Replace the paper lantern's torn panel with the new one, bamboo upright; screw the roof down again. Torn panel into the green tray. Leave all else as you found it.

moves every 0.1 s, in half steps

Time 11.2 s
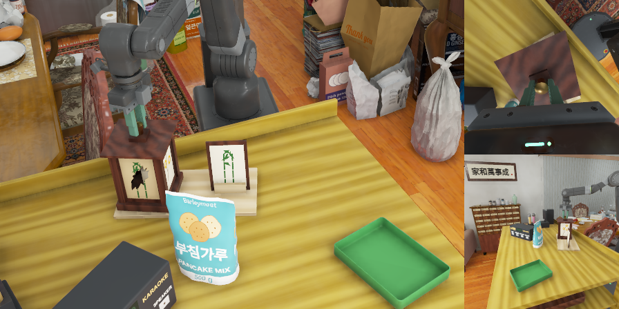C536 R436702555500600500533500594025e476625631

R497512494500386500500
R497512494500384500500
R497512494500384500500
R497512494500386500500
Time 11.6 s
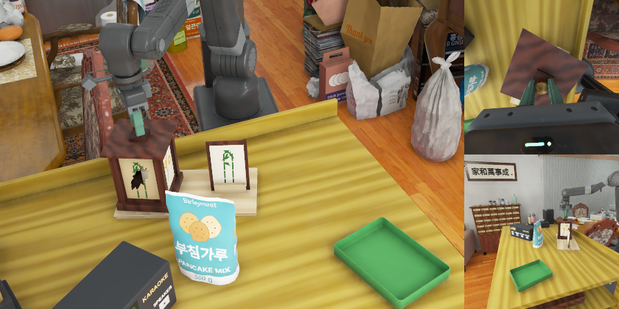C536 R436702555500600500450500587025e476625630

R497512494500394500511
R497512494500432500500
hold
hold
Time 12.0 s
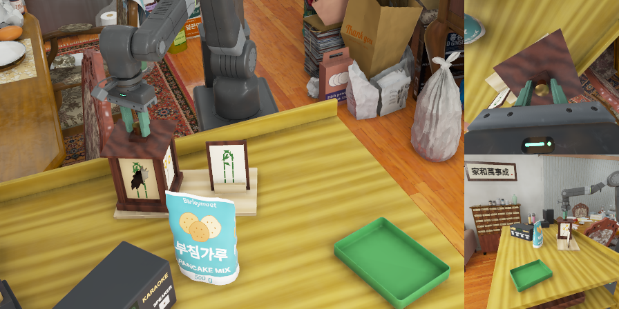C536 R436704555500600500414500552036e475625630

R498502498500508500500
R498502498500548500500
R498502496500594500500
R500502496500614500500
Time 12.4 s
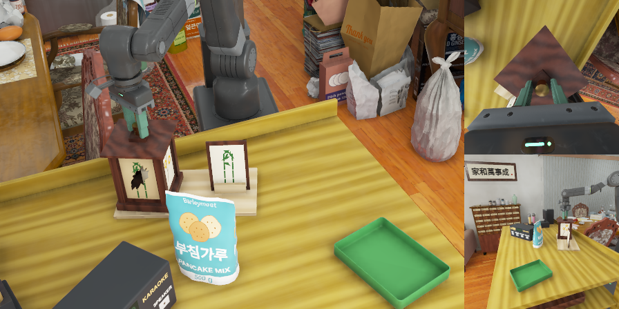C536 R436703555500600500438500578036e476625630

R500502496500618500500
R498502498500618500500
R498502498502618500500
R498504496502620500500
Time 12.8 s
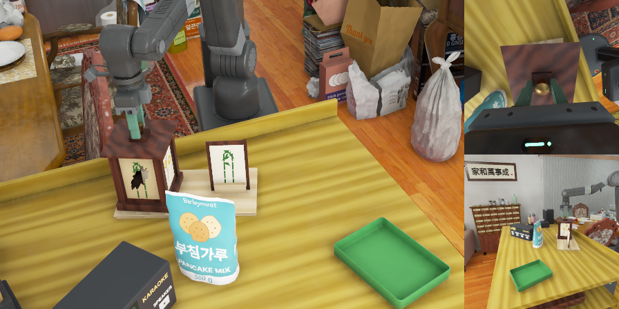C536 R436703555500600500521500598036e476625630

R498504496500620500500
R498502496500618502500
R498502496500618500500
R498504496500618500500
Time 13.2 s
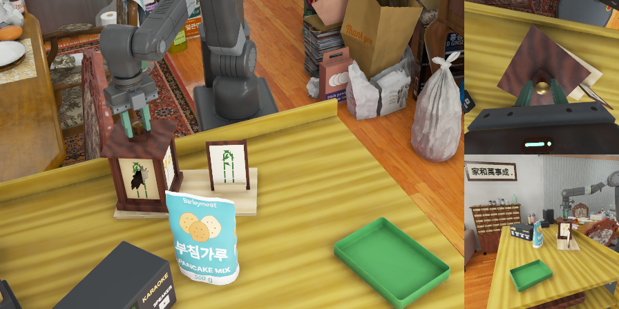C536 R436703555500600500590500544036e476625630

R498504498500618500500
R500502498500618500500
R498502496500620500500
R498502496502620500500
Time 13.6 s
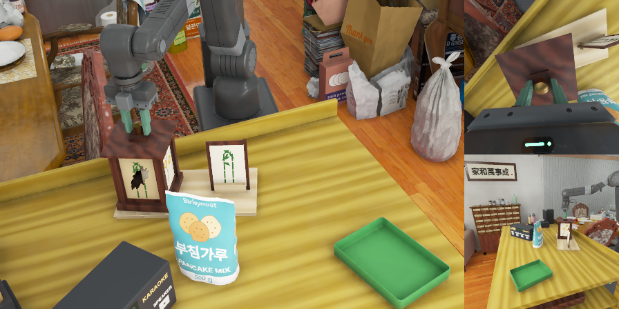C536 R436703555500600500595500469036e476625631

R498504496500618500500
R498504496500618500500
R498502498500618500500
R498502496500618500500
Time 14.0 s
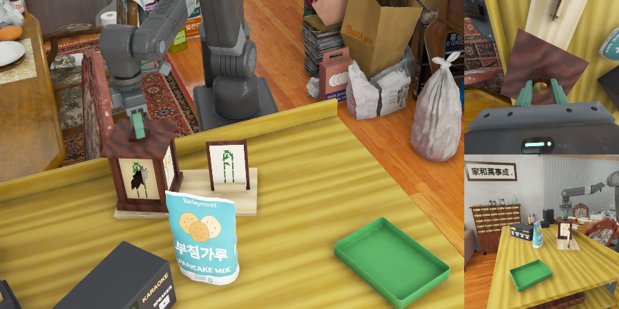C536 R436703555500600500524500403036e476625630

R500502496500620500500
R498502496500620500500
R498502498500618500500
R498504498500618500500
